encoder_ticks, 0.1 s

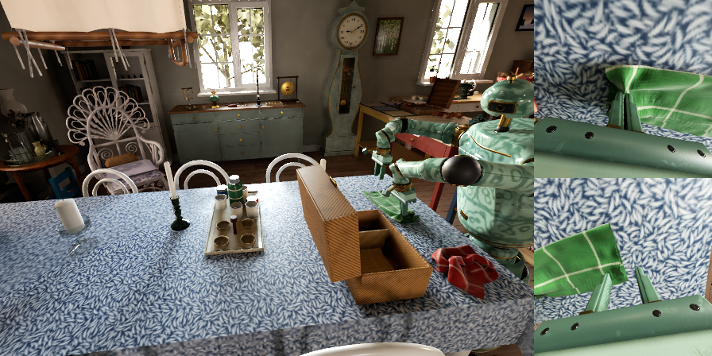R joints 106 48 -88 113 127 -109 86, 496 -194 94, -1 3 -100, 26 -96 -4, 40. L joints 120 19 -117 105 136 -81 115, 438 62 40, -23 1 -97, 27 -96 -7, 2. Torso joints 181. Base. Camera 857 1073 683, 16 -88 -44, -99 -17 -3
3251,2589,1044,3337,3488,806,3022,40,3417,2262,721,3242,3591,1122,3356,2,181,0,0,2048

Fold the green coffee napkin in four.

3251,2589,1044,3337,3488,806,3022,40,3412,2223,703,3206,3628,1089,3364,3,181,0,0,2048
